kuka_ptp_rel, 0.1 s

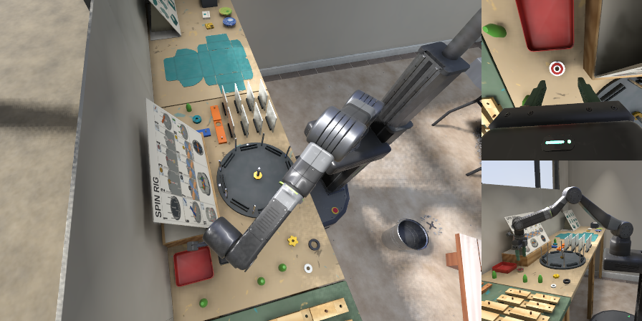R joints -30 64 44 0 72 34, 692 293 99, -1 0 -100, -7 -100 0, 64. Torso joints 522. Base. Camera 692 405 917, -17 -45 -88, -95 31 2

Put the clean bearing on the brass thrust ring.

PTP_REL {A1 -0.12, A2 1.42, A3 -0.79, A4 0.00, A5 -0.63, A6 0.12}
